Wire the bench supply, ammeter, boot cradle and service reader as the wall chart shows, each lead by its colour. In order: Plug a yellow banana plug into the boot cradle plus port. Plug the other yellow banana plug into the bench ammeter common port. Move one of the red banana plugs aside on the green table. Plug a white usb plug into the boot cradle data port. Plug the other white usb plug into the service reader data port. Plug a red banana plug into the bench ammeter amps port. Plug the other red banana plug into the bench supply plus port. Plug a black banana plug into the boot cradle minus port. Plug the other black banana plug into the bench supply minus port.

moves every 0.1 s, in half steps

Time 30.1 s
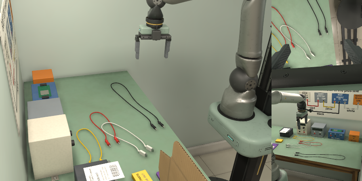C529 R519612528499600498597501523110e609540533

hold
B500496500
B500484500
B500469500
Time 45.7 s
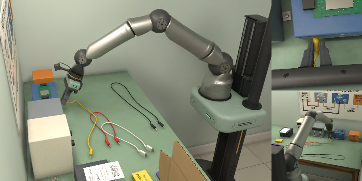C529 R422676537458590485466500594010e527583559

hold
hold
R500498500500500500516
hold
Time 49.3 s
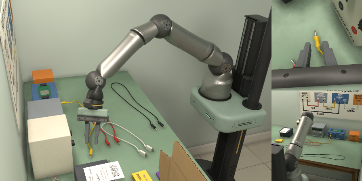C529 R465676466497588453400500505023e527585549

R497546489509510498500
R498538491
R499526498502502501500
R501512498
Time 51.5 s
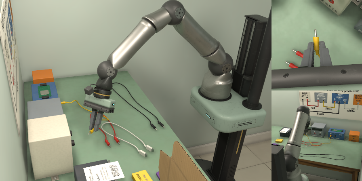C529 R464669482479590462413500549010e539570550

R458498598500556500500
R457506600502556501500
R456512596502556499500
R453518585501552498500
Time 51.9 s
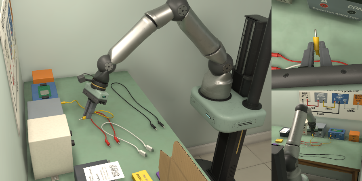C529 R454670503466591475441500581010e543567550

R450522563500546500500
R453522531502532501500
R458520503502518501500
R469514494501510502500
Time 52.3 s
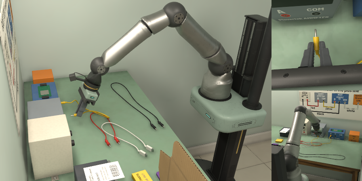C529 R444675511461591485464500593010e539573544

R481508495499506502500
R491502496
hold
hold
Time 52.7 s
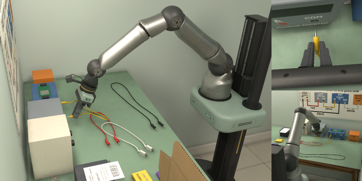C529 R441676511460590486466500594010e538575543

hold
R498500499
R494500498
R490500497501500498500
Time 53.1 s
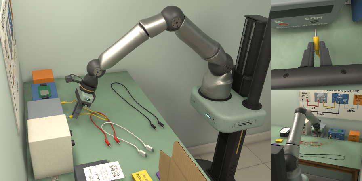C529 R440676510460590485466500594010e537575542

R489500495
R491500496
R490498497
R488500497
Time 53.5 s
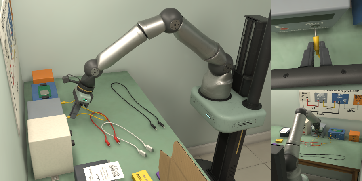C529 R438676510461591486466500594010e536577542

R488500497
R489500495
R490500497
R488500497
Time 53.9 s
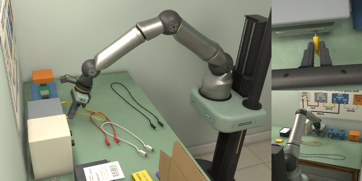C529 R436676509461591486466500594010e535579542

R487500494
R485502494
R487502494
R483502493
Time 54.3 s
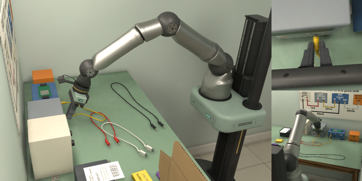C529 R434676508461591486466500594010e533581541

R481500493
R477500492
R479500492
R475500491
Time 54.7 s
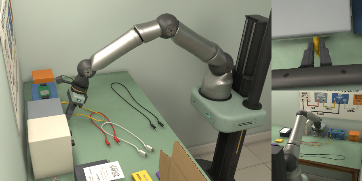C529 R433676508463592487466500594010e532583541

R498502499499500502500
R498502499498500506500
R498502499499500504500
hold
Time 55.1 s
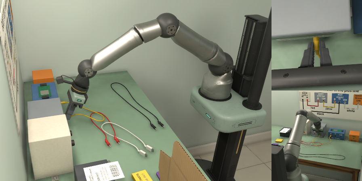C529 R433676508462591486466500594010e533582541

hold
hold
R498500499499500504500
R500500500
R502500501
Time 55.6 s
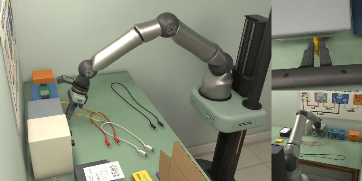C529 R433676508461591486466500594010e533581541

hold
hold
R502500501500500500516
hold
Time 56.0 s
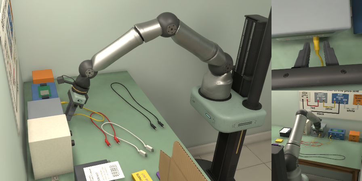C529 R433676508460591486466500594026e533581541

hold
hold
R504496501500498500500
R510488503500494500500
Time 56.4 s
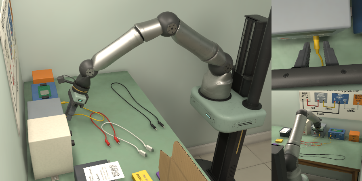C529 R434676508460591485466500594026e533581541

R523476506500486500500
R540464506500476500500
R554458500500462500500
R564464484500446500500
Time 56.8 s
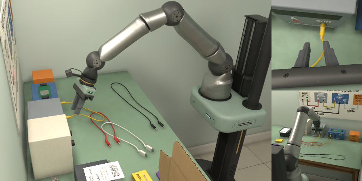C529 R444668508465591476444500583026e538572549

R568474470500436500500
R565482463501432498500
R564490461501430498500
R564494461498430499500
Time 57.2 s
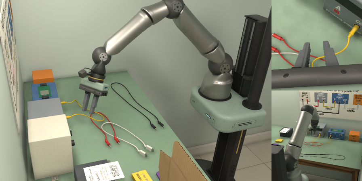C529 R457664502478591464414499550026e539567561

R564498463498432499500
R563502465498432499500
R563508465499430498500
R564512469499430498500
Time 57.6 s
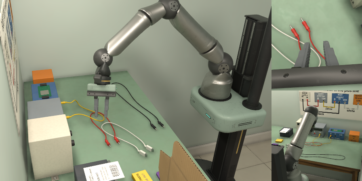C529 R473665493503590457400500493026e536570566

R564518469498438499500
R563528473500446500500
R551530478500462500500
R533522486501480498500
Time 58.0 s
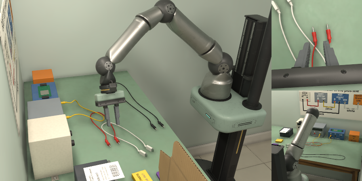C529 R485670488518590460409500459026e532574566

R518512494501490498500
R507506498
hold
R500500500
hold
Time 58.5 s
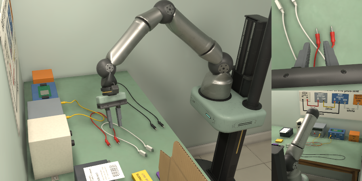C529 R486671488519590461410501456026e532574566

R501506498500500500494
R500514494500498500500
R501526488499496502500
R502540484499494502500
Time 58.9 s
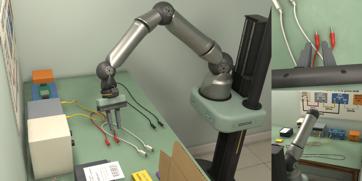C529 R486673487520590461411500455020e530576565

R502544484498494499500
R501542488
R502530494
R501518498
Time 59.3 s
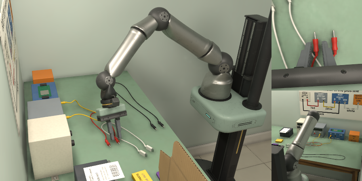C529 R487683484521590461412500452020e526582563

R500508500
hold
hold
R500502500502500501480
hold
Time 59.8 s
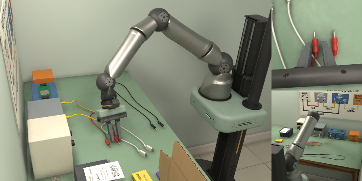C529 R487684484521590462412500452012e526582562

hold
hold
hold
R498494499
R501484502499498502500
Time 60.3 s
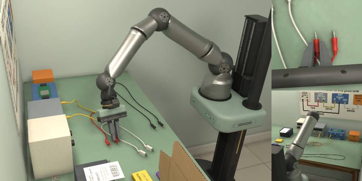C529 R487683484521590462412500452010e527582562

R511472511498490499500
R525468523500478500500
R540482537500466500500
R550502546500460500500
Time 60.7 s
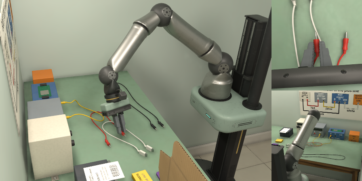C529 R492678489526590465421499439010e529578566

R534520534501470498500
R515528514501486498500
R503526503500496500500
R502518501
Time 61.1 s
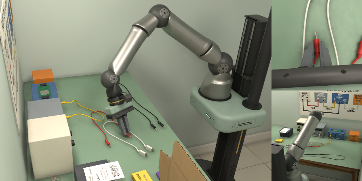C529 R497684493531590469430499428010e527580569

hold
hold
R500502500500500500516
hold
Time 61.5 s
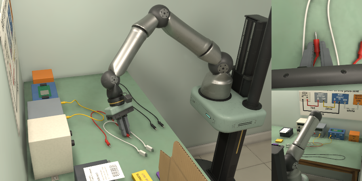C529 R497684493531590469430499428025e527580569

hold
hold
hold
R500492500
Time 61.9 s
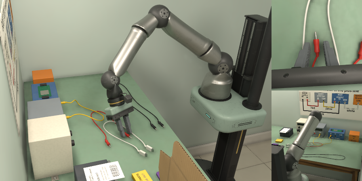C529 R497684493531590469430500428026e527580569

R500480500
R500460500500498500500
R505444495500496500500
R520434478502494501500
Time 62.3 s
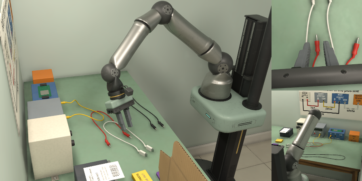C529 R498676493531590469431499427026e530576569

R537434462502492501500
R556456444500488500500
R565482434500486500500
R557510441502490501500
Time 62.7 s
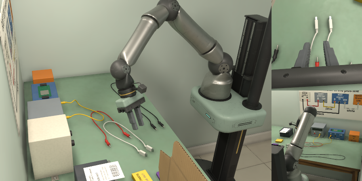C529 R509666482533590473437500422026e535571563

R545526454502494501500
R529526470
R517518484
R508508494
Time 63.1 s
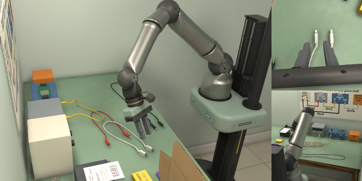C529 R516671475534591475440500420026e535572558

hold
hold
R504506501490500506490
R509514498480500513500
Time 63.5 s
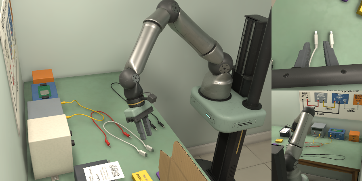C529 R517673475531590470440494420016e535572559

R515524498470502521500
R519530499462504525500
R518522503467504522500
R512514501477502517500
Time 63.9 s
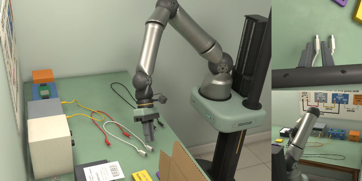C529 R521678475516584448441466427016e535570570

R507508498487500509500
hold
hold
hold
R499510502
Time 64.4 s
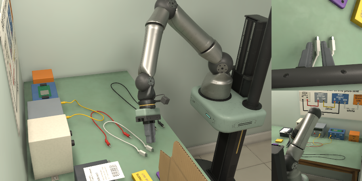C529 R521678474514582445442462428016e534571572

R499520502502502499500
R500520500
R500514500
R499506498497500503500
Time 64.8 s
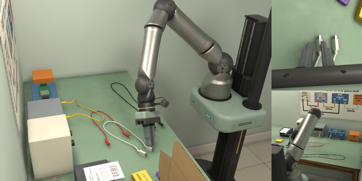C529 R521681475514583446441463428016e533573571

R495506495495500505500
R495506495495500505500
R495506495
R495508495
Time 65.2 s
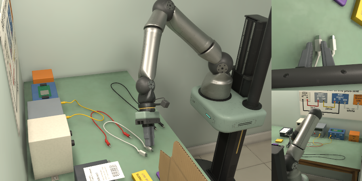C529 R520682473511581442443458430016e532574572

R495508495503500497500
R497508497508500494500
R499508498511500490500
R499506498516500488500
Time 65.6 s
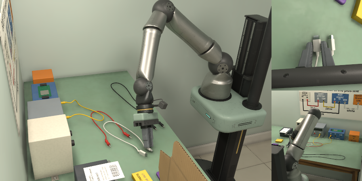C529 R519682472513582445442462428016e531574569

R497508497521500483500e505498456
R494510498524500481500e503504451
R494508498524500479500e498510452
R496504499525500478500
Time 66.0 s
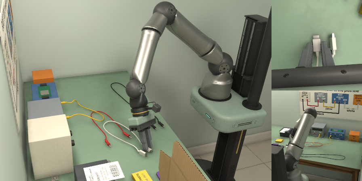C529 R518684472524588459438481424016e532575560

R498504499524500479500
R500504500518500488500
hold
R500500500
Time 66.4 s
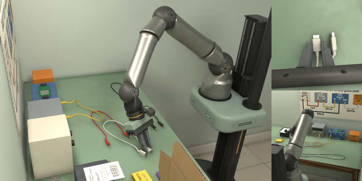C529 R518684472535590472437500422016e531578553

hold
hold
hold
R500500500500500500492
R500500500500500500492
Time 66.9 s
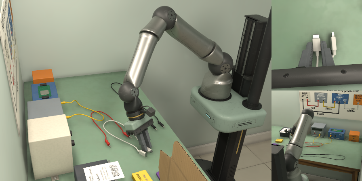C529 R518684472534590472437500422015e531578553

R500500500500500500492
hold
R500494500500502500500
R500486500498506499500
R498470499498510499500
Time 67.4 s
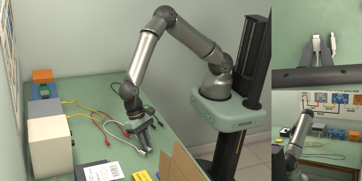C529 R518683472534589471435500424015e532577554

R496450501501516498500
R484444514501528498500
R460452541500538500500
R440468563500542500500
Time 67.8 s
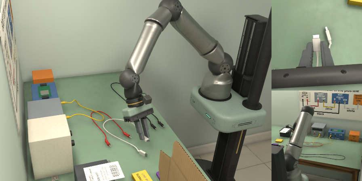C529 R515673474529589466424500435015e538569560

R431482575500544500500
R425490580500544500500
R425490582500544500500
R425492580500544500500
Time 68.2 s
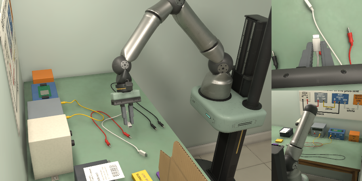C529 R499669491516589458407500464015e541564570

R425494582500544500500
R423496581500544500500
R422496583500546500500
R424496583499546502500
